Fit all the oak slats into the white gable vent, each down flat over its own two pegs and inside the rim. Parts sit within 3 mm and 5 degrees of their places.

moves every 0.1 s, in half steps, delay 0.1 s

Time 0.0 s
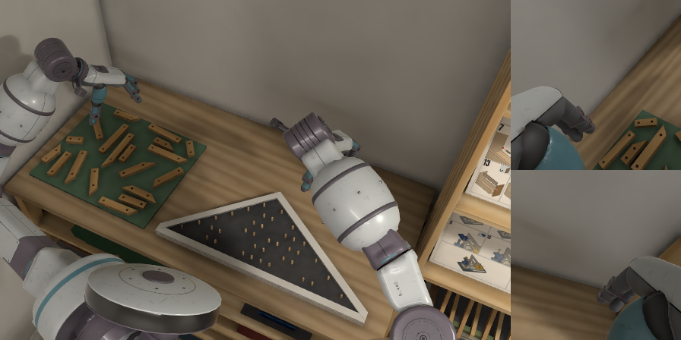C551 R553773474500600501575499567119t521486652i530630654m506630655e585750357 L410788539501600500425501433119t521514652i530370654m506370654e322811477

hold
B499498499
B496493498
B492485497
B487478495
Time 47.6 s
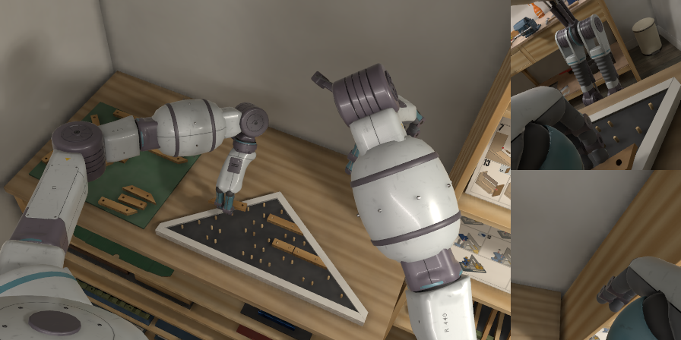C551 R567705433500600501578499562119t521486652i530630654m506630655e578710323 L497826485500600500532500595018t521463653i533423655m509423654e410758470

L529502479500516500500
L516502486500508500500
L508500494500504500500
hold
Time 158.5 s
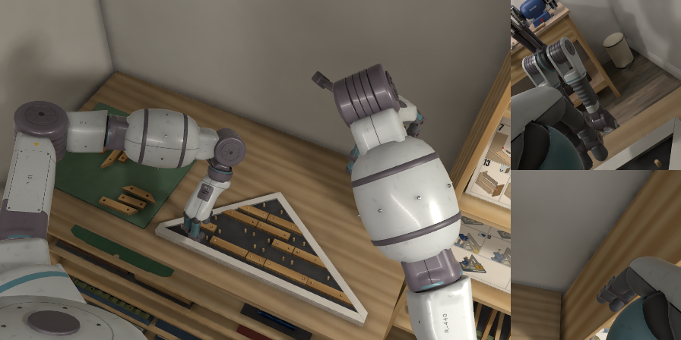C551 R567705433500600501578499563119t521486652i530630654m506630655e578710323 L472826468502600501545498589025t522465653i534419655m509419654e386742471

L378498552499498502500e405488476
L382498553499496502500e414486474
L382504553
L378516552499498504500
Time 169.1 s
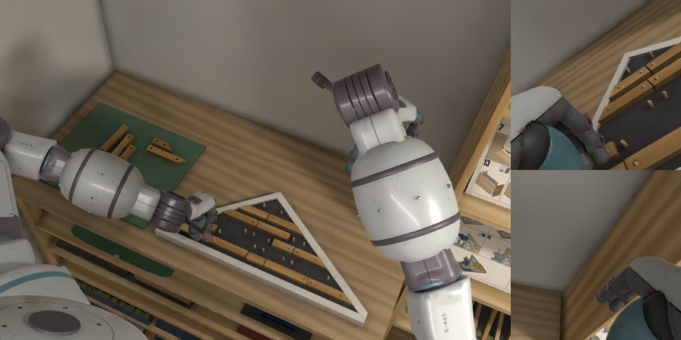C551 R567705433500600501578499562119t521486652i530630654m506630655e578710323 L474831468498600501460500409024t522466654i534422655m510421655e355741461

L476476527500486500500t500499500
L458482549500476500500i499500500
L442488569500468500500
L425492585500460500500
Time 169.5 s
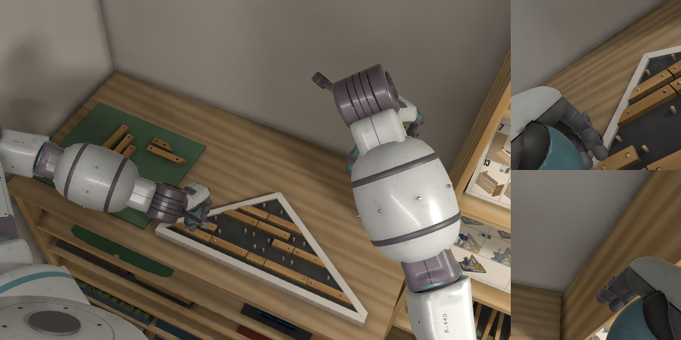C551 R567705433500600501578499562119t521486652i530630654m506630655e578710323 L467827476498600501472500404026t522466654i534419655m510419655e348739458

L416494595500456500500
L411496598500454500500
L411498598500452500500
L413498599502452501500
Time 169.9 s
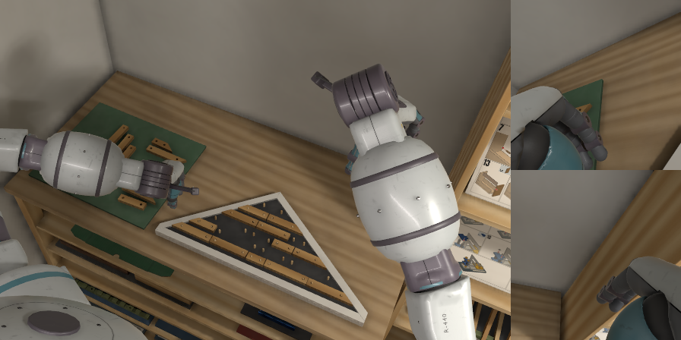C551 R567705433500600501578499562119t521486652i530630654m506630655e578710323 L449825496499600499504499400026t522465654i533419655m510419655e340736453

L413498599502452501500
L413500599502452501500
L410504600502452501500
L412508600502452501500
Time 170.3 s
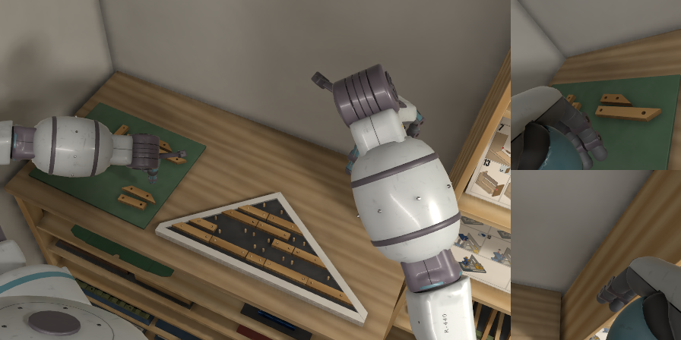C551 R567705433500600501578499562119t521486652i530630654m506630655e578710323 L433825514499600499535499406026t522465654i533419655m510419655e338735452

L413512599504452501500
L413516599504452501500
L413518597502454501500
L424516587501458502500e532506519
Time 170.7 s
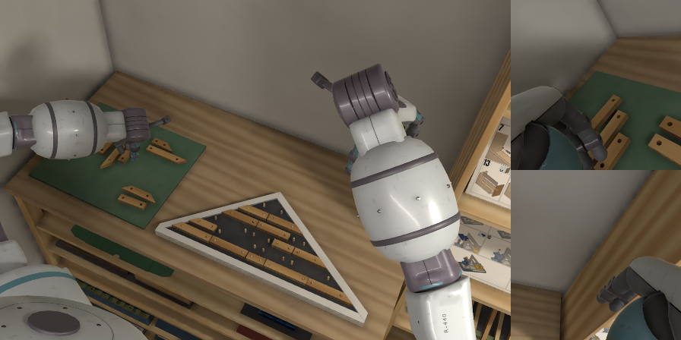C551 R567705433500600501578499562119t521486652i530630654m506630655e578710323 L411828538501600499569499427026t522465654i533419655m510419655e342736454

L436512576503464503500
L448506562504472501500
L459506543501480502500
L478502527501488502500
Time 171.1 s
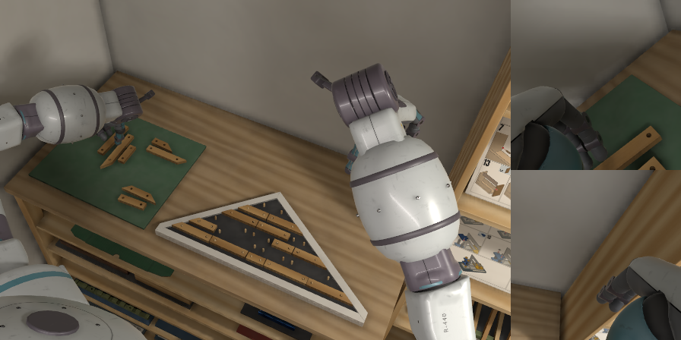C551 R567705433500600501578499562119t521486652i530630654m506630655e578710323 L399830551501600499583499445026t522465654i533419655m510419655e346737457

L489500518502492501500
L494500509
L497500503502498501500
L498500501
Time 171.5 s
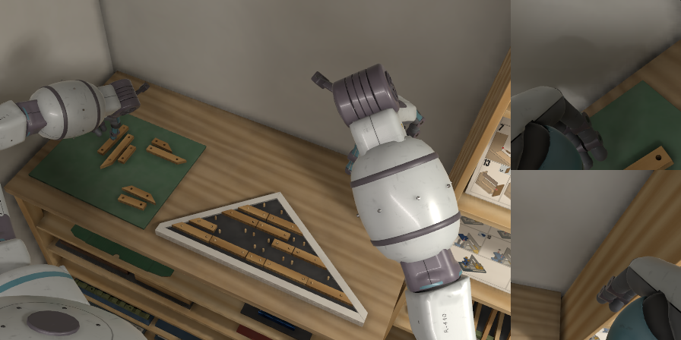C551 R567705433500600501578499562119t521486652i530630654m506630655e578710323 L395831556500600500587499451026t522465654i533419655m510419655e349738458

hold
hold
hold
L506504508t499502500i500498500m499498500
L510508515500498500500
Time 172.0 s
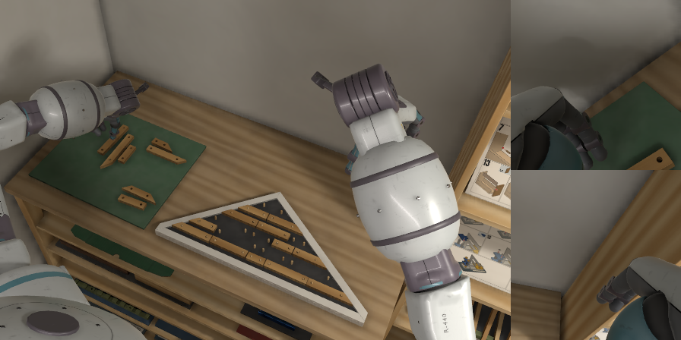C551 R567705433500600501578499562119t521486652i530630654m506630655e578710323 L395831556500600500587500451026t522465654i533419655m510419655e349738458

L511516520
L509522519
L506526510
L503528503
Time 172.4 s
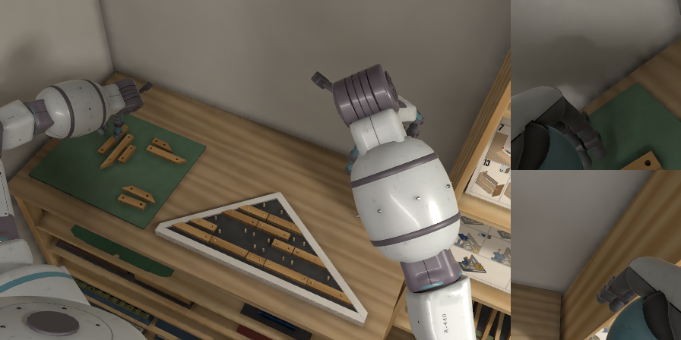C551 R567705433500600501578499562119t521486652i530630654m506630655e578710323 L397834560500600500588500452029t521467654i533417655m509417655e354741461

L500522500
L498514499
L496506501
L495502503
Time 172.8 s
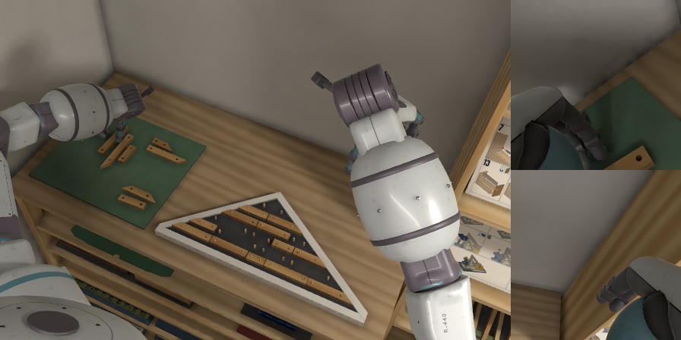C551 R567705433500600501578499562119t521486652i530630654m506630655e578710323 L397839560500600500588500452030t521467654i533417655m509417655e355742461

L493500504
L490500506
L493500504
hold
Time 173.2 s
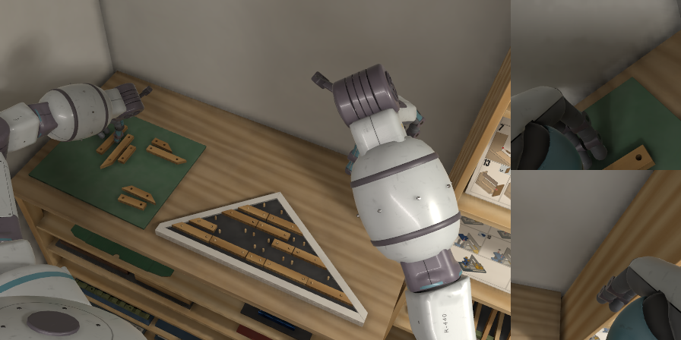C551 R567705433500600501578499562119t521486652i530630654m506630655e578710323 L396839561500600500588500452030t521467654i533417655m509417655e355742461

L502502499
L505502497
L505504497
L505504497
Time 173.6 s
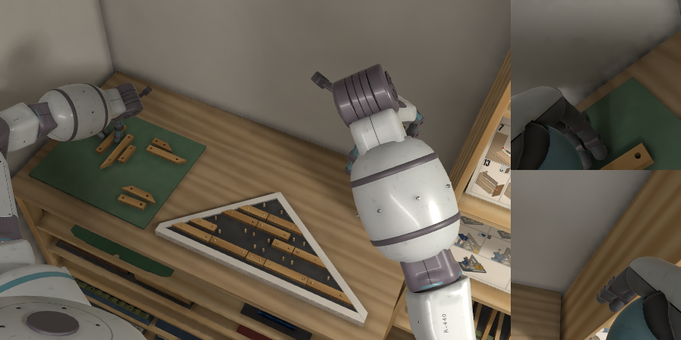C551 R567705433500600501578499562119t521486652i530630654m506630655e578710323 L396839561500600500588500452030t521467654i533417655m509417655e355742461

L502506499
L500506500
L500504500
hold
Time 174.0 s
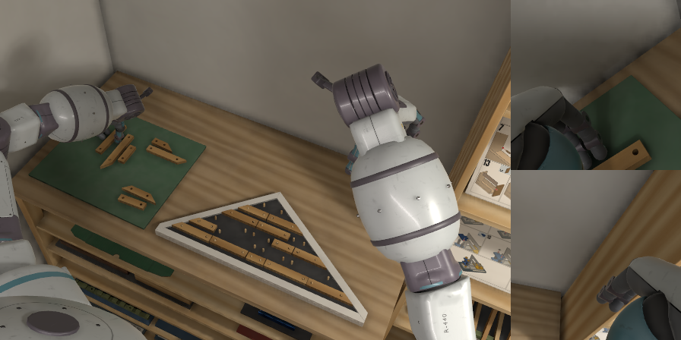C551 R567705433500600501578499562119t521486652i530630654m506630655e578710323 L396840560500600500588500452030t521467654i533417655m509417655e355742461

Lt500499500
hold
Lt500496500i500503500m500502500
L500502500t500494500i500506500m500505500
Lt500494500i500506500m500505500
L499502502t500493500i500506500m500505500
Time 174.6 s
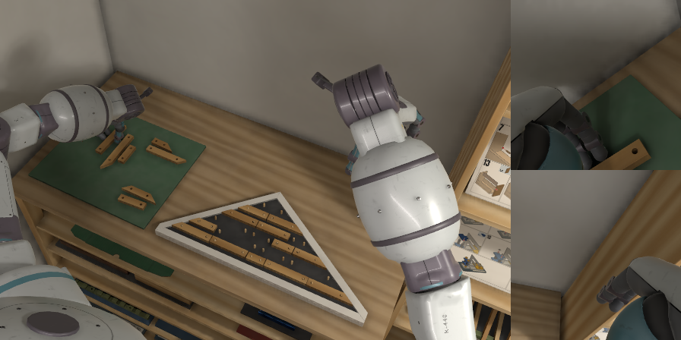C551 R567705433500600501578499562119t521486652i530630654m506630655e578710323 L397840560501600500588500452022t521464654i533421655m509420655e355742461

Lt500493500i500507500m500505500
Lt501497499i500502499m500501499
Lt501494498i500502499m500502499
hold
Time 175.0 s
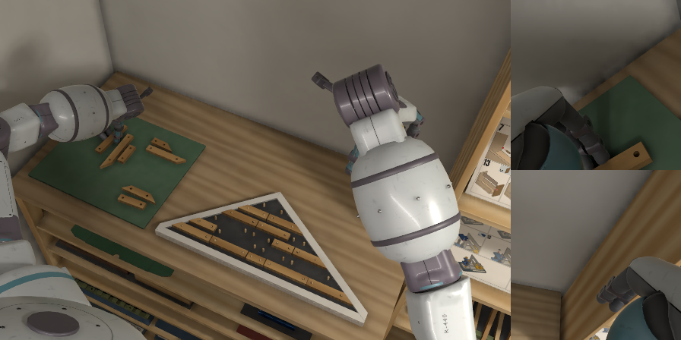C551 R567705433500600501578499562119t521486652i530630654m506630655e578710323 L396840560500600500588500452019t521463654i534424655m509423655e355742461

L500500500
L500496500m500502499
L500488500
L500478500
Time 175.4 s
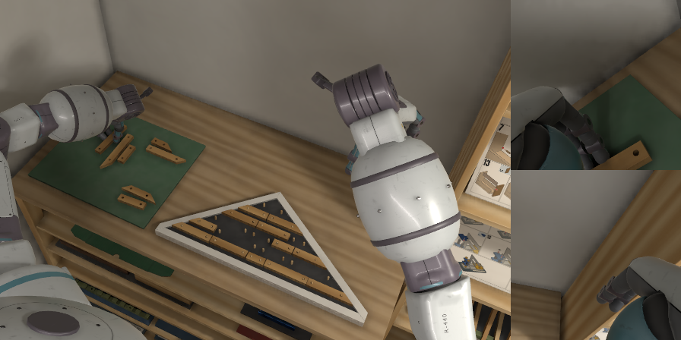C551 R567705433500600501578499562119t521486652i530630654m506630655e578710323 L396839560500600500588500452018t521462654i534423655m509423655e355742461

L501468498
L511460491500504500500
L525456478499510502500
L547464459498518501500
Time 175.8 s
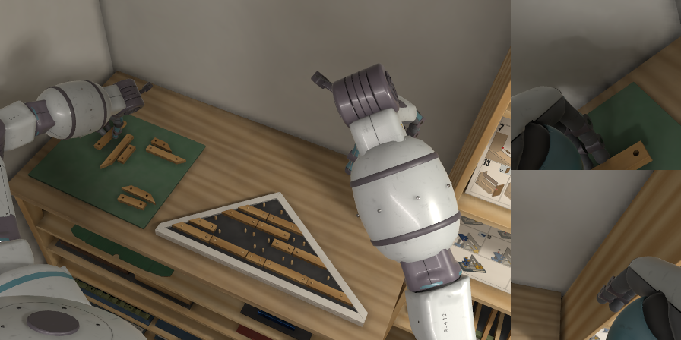C551 R567705433500600501578499562119t521486652i530630654m506630655e578710323 L398832559500600500586500450018t521462654i534423655m509422655e352739460

L563474443498526499500
L578484428498534499500
L589490418498538499500
L592492415498538499500
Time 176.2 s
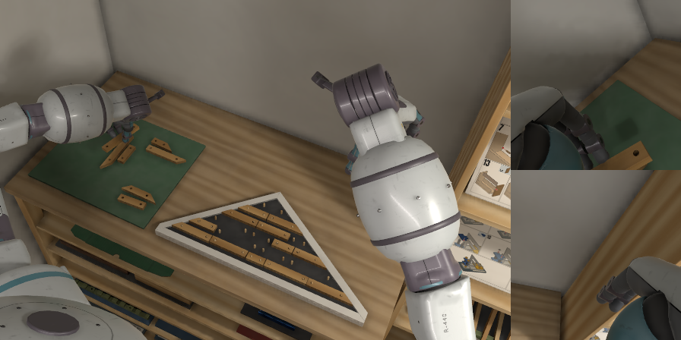C551 R567705433500600501578499562119t521486652i530630654m506630655e578710323 L410827548500600500576500436018t521462654i534423655m509422655e348738457

L594496416499540498500
L594498416499540498500e498494499
L594500416498540499500e505496504
L594498416498538499500e512500508
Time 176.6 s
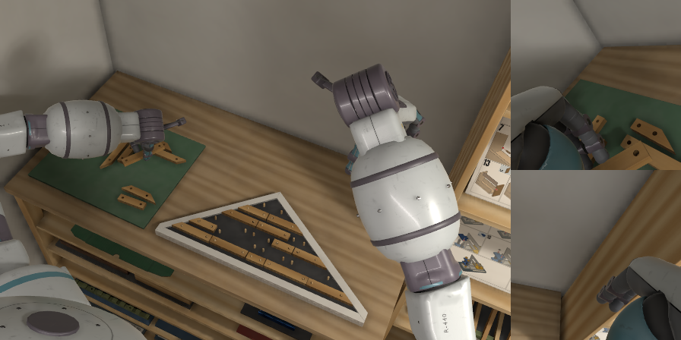C551 R567705433500600501578499562119t521486652i530630654m506630655e578710323 L432825528500600501552501414018t521462654i534423655m509422655e346737457

L594502416498538499500e518500511
L594500416498540499500e522502512
L594500416498540499500
L592502415498538499500
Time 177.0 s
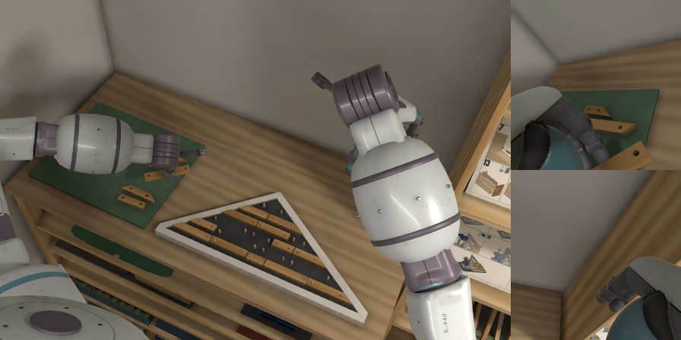C551 R567706433500600501578500562119t521486652i530630654m506630655e579711323 L450825512499600501528501404018t521462654i534423655m509422655e350737459

L592504415499538498500t502495499i499504499
L594506416499540498500
L594506416498540499500
L594506416498540499500
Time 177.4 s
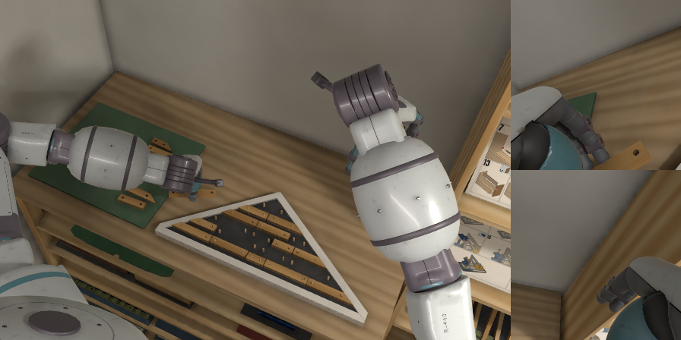C551 R567705433500600501578499562119t521486652i530630654m506630655e579710323 L472826492500600501496501400018t522462654i534424655m509423655e361741464

L591506419498538499500e557510520
L583506425498534499500e553506519
L572502435499530498500e550506514
L556504447498524499500
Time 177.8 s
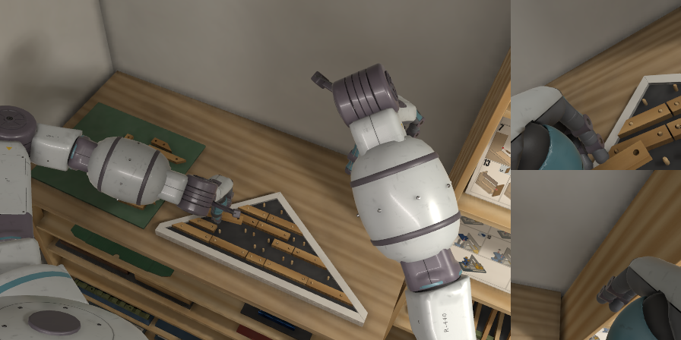C551 R567705433500600501578499562119t521486652i530630654m506630655e578710323 L491827475499600501470500405018t522462654i534424655m509423655e373743468

L542500460498520499500
L528500474499512498500
L516500486499506498500
L508500492500504500500
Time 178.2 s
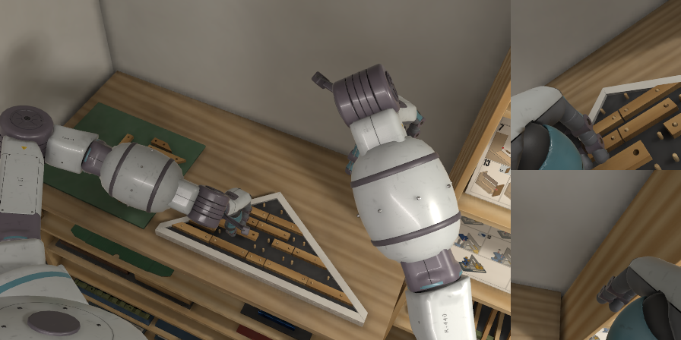C551 R567705433500600501578499562119t521486652i530630654m506630655e578710323 L499827468500600500458500409018t522462654i534424655m509423655e378744469

L503500497500502500500
hold
hold
hold
L501510498489500503500
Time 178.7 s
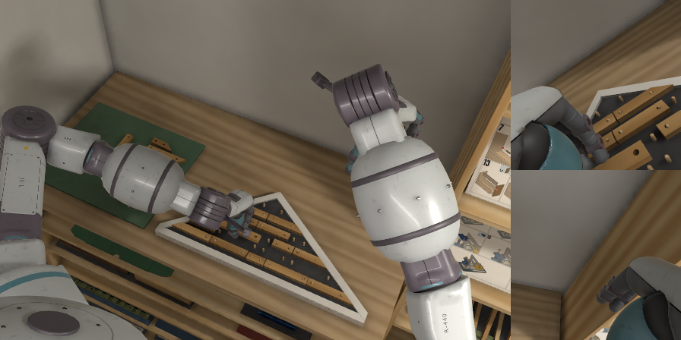C551 R567705433500600501578499562119t521486652i530630654m506630655e578710323 L500827467500600500457500410018t522462654i534424655m509423655e378744469

L501520498479500507500
L502524499
L502524501
L498518499
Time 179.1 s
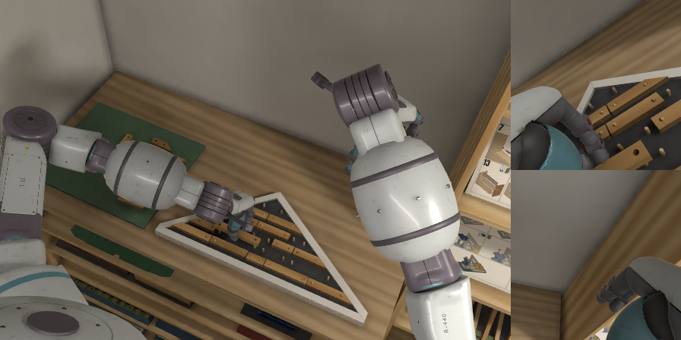C551 R567705433500600501578499562119t521486652i530630654m506630655e578710323 L500831466497600491457490410018t522462654i534424655m509423655e379745469

L498512499
L500510500
L500512500
L500510500t500495499
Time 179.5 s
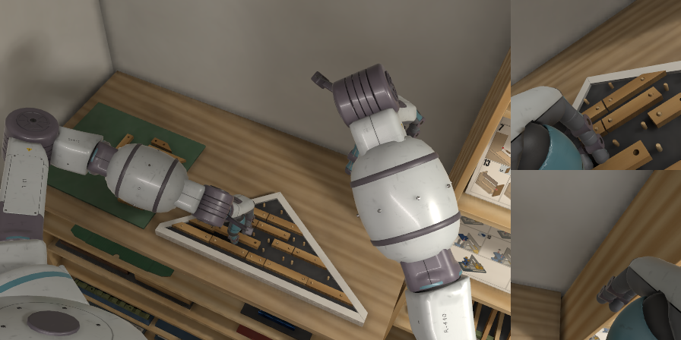C551 R567705433500600501578499562119t521486652i530630654m506630655e578710323 L500834466497600491457491410018t522462654i534423655m509423655e380746469

L500506500
hold
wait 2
L500506500500500500500t500497499i500502499m500501499
L500504500t500499500i500501500m500501500
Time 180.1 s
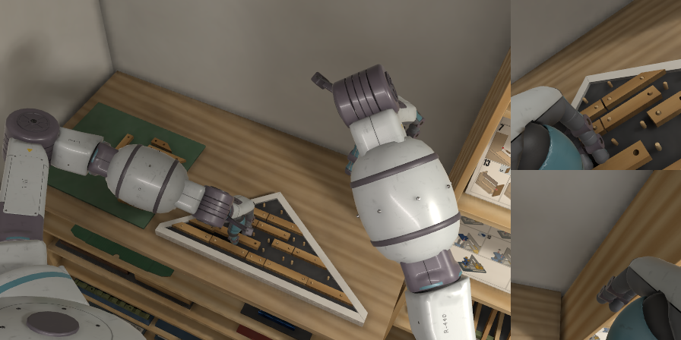C551 R567705433500600501578499562119t521486652i530630654m506630655e578710323 L500834466497600490457490410018t521462654i534424655m509423654e380746469

Lt500501500i500499500m500499500
L498500499i500499500m500499500
L498494499t500502500i500499500m500498500e499488502
L500484500500500500500i500499500e499488502
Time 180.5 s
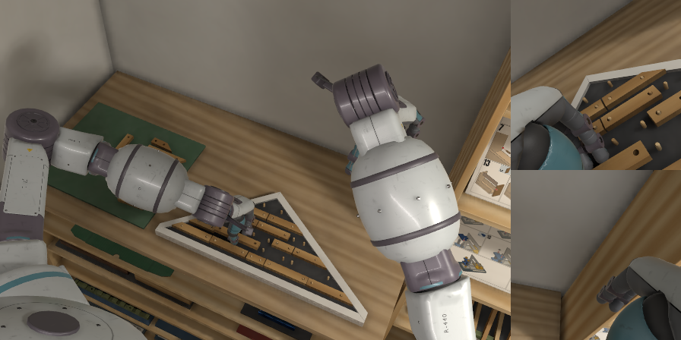C551 R567705433500600501578499562119t521486652i530630654m506630655e578710323 L500834466497599490457490410021t521463654i534422655m509422655e380746469

L502474501t500503500i500496500m500497500
L498474501t500502500m500498500
L486474506t500501500m500499500
L468478512t500499500i500500499
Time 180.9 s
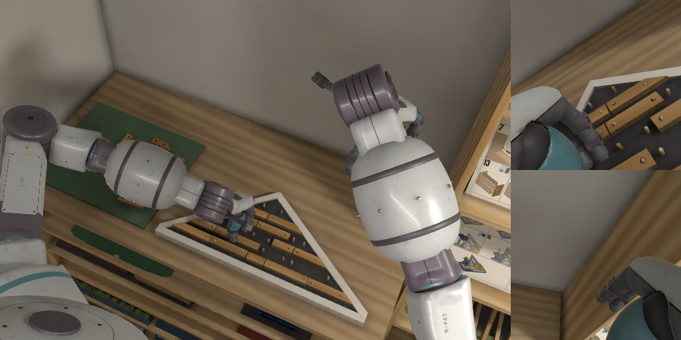C551 R567705433500600501578499562119t521486652i530630654m506630655e578710323 L499829467497600490457490410027t521466654i534418655m509419655e377744469

L440484523502498501500
L414488535504498499500
L393492541t500500499
L380494546502498499500
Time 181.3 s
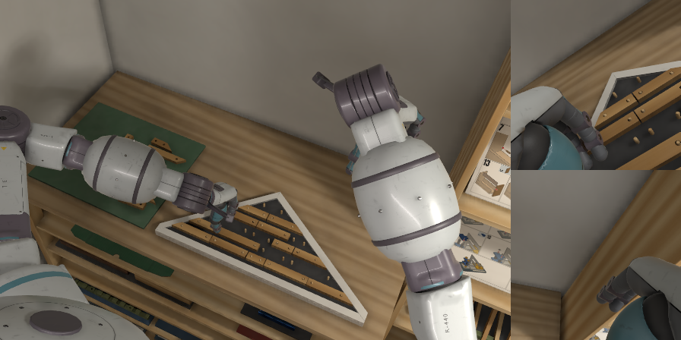C551 R567705433500600501578499562119t521486652i530630654m506630655e579711323 L485826472498600492458492410025t521465654i534419654m509419655e366741465

L375496549502496499500
L377498549504498499500
L379500548504498499500
L377506547504498499500
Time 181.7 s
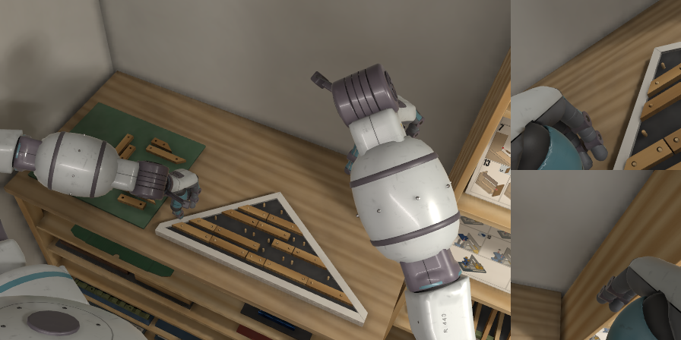C551 R567705433500600501578499563119t521486652i530630654m506630655e578710323 L459825482499600495459495409025t521465653i534419654m509419655e341736453

L377512549504498499500e410474428
L377520547502498499500e420482428
L391520543502496499500e438482439
L405518536
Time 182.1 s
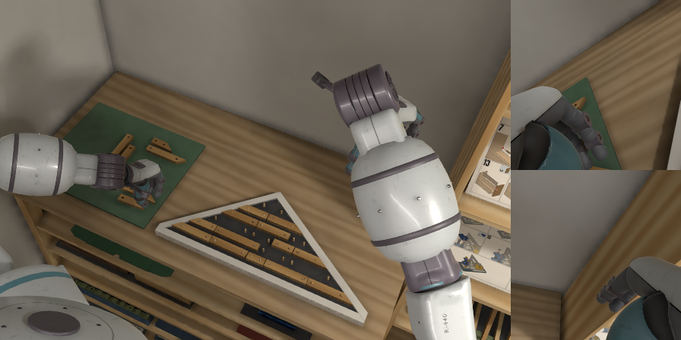C551 R567705433500600501578499563119t521486652i530630654m506630655e578710323 L430829493500600498461498408025t521465653i534419654m509419655e319729435

L428512530504498499500
L448506523
L467502514
L479500509
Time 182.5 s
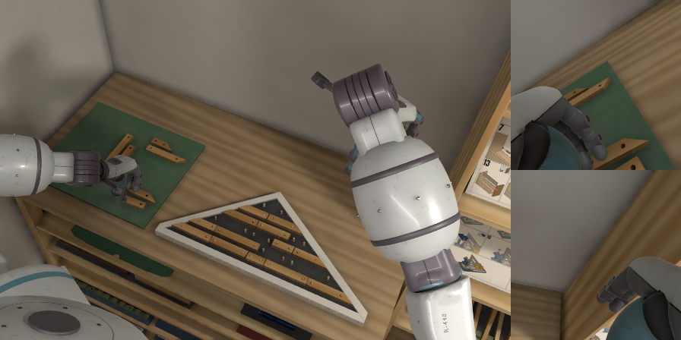C551 R567705433500600501578499562119t521486652i530630654m506630655e578710323 L418831498500600500462500408025t521465653i534419654m509419655e313726428

L491500504
L495500503
hold
hold
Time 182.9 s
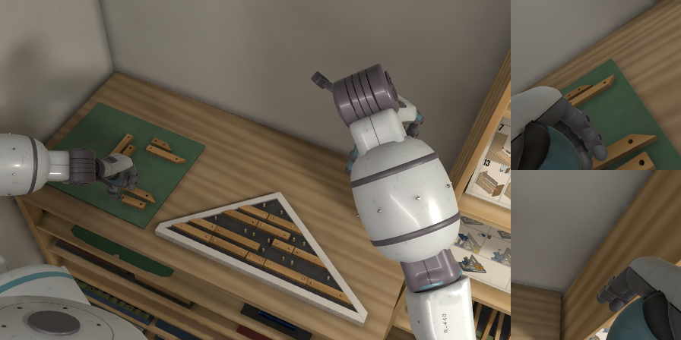C551 R567705433500600501578499562119t521486652i530630654m506630655e578710323 L416831499500600500462500408025t521465653i534419654m509419655e313725428

hold
L505504495t500502500i500498500m500498500
L510506492
L515506492
L519506491500498500500
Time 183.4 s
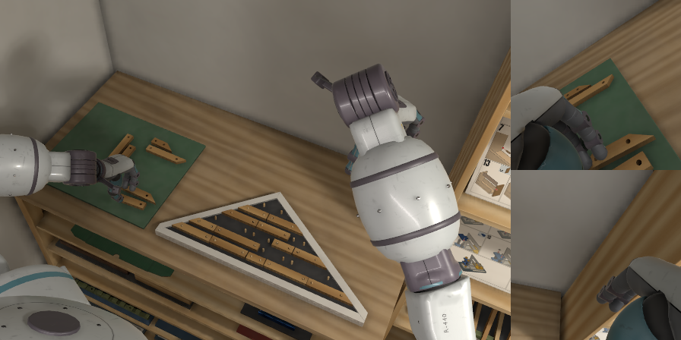C551 R567705433500600501578499562119t521486652i530630654m506630655e578710323 L418831498500600500462500408029t521467653i534417654m509417655e313726429

L519512491
L515518492
L505524495
L501526498
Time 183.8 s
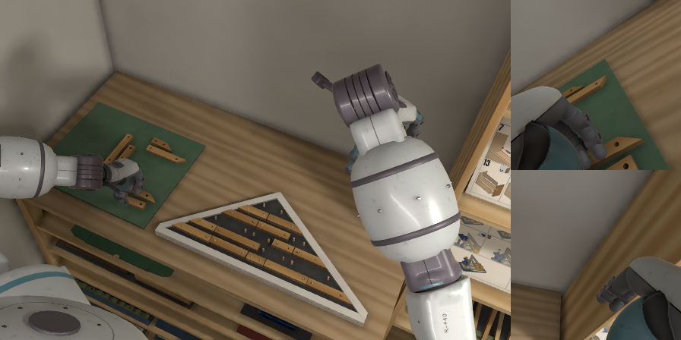C551 R567705433500600501578499562119t521486652i530630654m506630655e578710323 L421834496500600500462500407029t521467653i534417654m509417655e315727431

L500522500
L500514500
L499506496
L496502491
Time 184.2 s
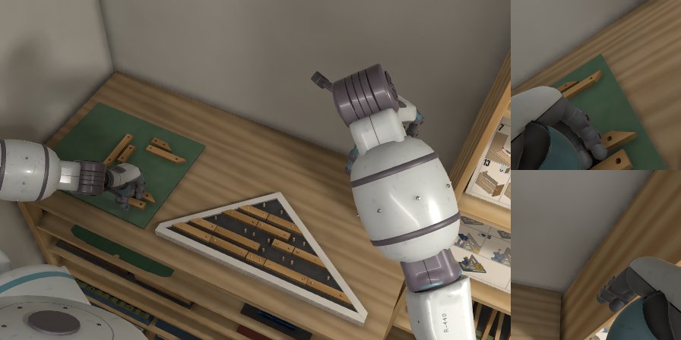C551 R567705433500600501578499562119t521486652i530630654m506630655e578710323 L421838496500600500462500407029t521467653i534417654m509417655e317728433

L495500488
L495500488
L496500493
hold
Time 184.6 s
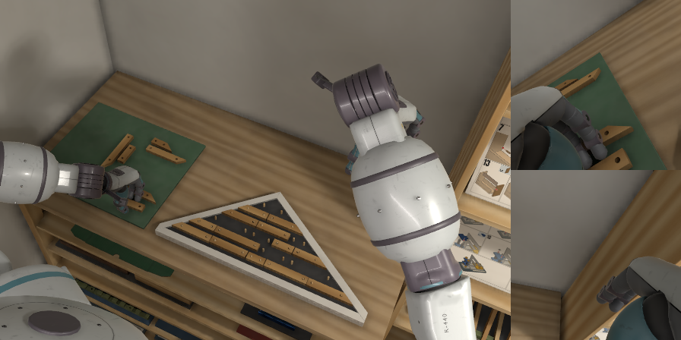C551 R567705433500600501578499562119t521486652i530630654m506630655e578710323 L420838494500600500462500407029t521467653i534417654m509417655e316727432

L501500502
L504502507
L504506507
L503508505
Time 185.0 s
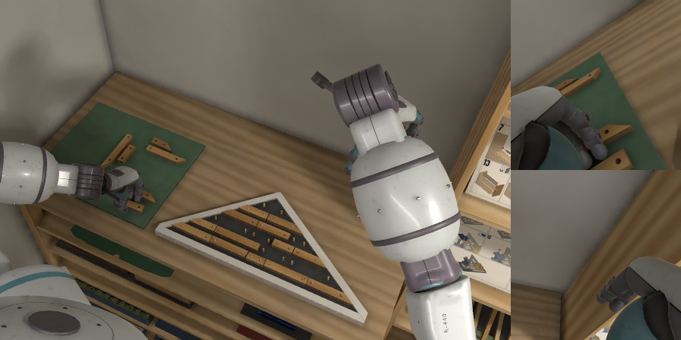C551 R567705433500600501578499562119t521486652i530630654m506630655e578710323 L421839495500600500462500407029t521467653i534417654m509417655e317727433

L499508502
L499508502
Le503506503
hold
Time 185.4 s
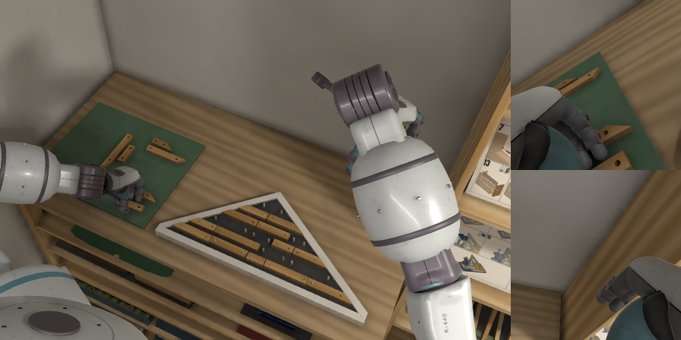C551 R567705433500600501578499562119t521486652i530630654m506630655e578710323 L421840495500600500462501407028t521467653i534417654m509419654e317728433

hold
hold
Lt501499500m500498500
hold
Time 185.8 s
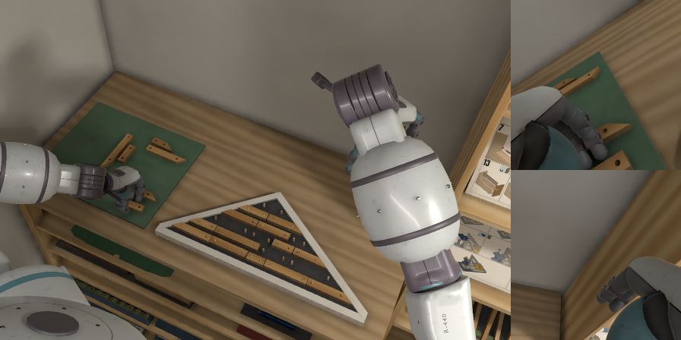C551 R567705433500600501578499562119t521486652i530630654m506630655e578710323 L421840495500600500463500407029t521467653i534417654m509418654e317728433

Lt501499500i500501500m500501500
L498502499t500496500i500504500m500504500
hold
Lt500496500i500504500m500504500
Lt500497500i500504500m500504500
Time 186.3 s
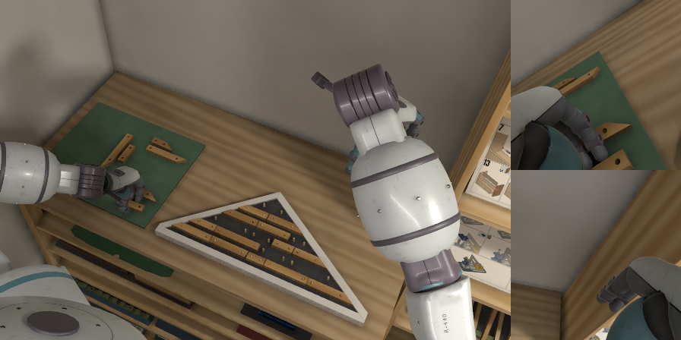C551 R567705433500600501578499562119t521486652i530630654m506630655e578710323 L421840495500600500462500407022t521464653i534421654m509421654e317728433

Lt500497500i500504500m500504500
Lt500501500i500499500m500499500
L500502500t500497499i499500499m500500499
hold
